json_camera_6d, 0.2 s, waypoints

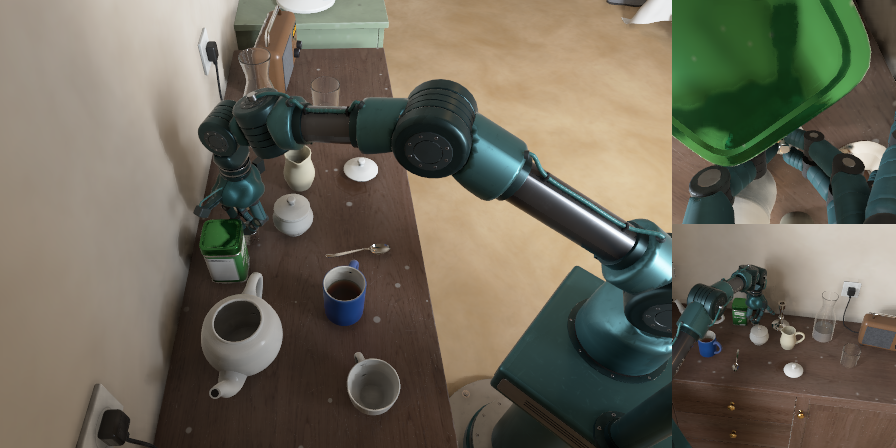R -188 -6 998, 0 64 77, -82 -44 37, 3, tips 0 -15 144, 35 94 136, 12 7 146, -12 6 146, -35 91 139. Camera 820, 0 -64 -77
{"arm": {"position": [-0.188, -0.006, 0.998], "rotation": [-0.578, 0.625, -0.524, -0.816, -0.441, 0.375], "gripper": 0.003, "thumb": [0.000, -0.015, 0.144], "index": [0.035, 0.094, 0.136], "middle": [0.012, 0.007, 0.146], "ring": [-0.012, 0.006, 0.146], "little": [-0.035, 0.091, 0.139]}}

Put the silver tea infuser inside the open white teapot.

{"arm": {"position": [-0.188, -0.015, 0.986], "rotation": [-0.578, 0.625, -0.524, -0.816, -0.441, 0.375], "gripper": 0.000, "thumb": [0.000, -0.011, 0.143], "index": [0.035, 0.094, 0.135], "middle": [0.012, 0.006, 0.146], "ring": [-0.012, 0.004, 0.145], "little": [-0.035, 0.095, 0.135]}}
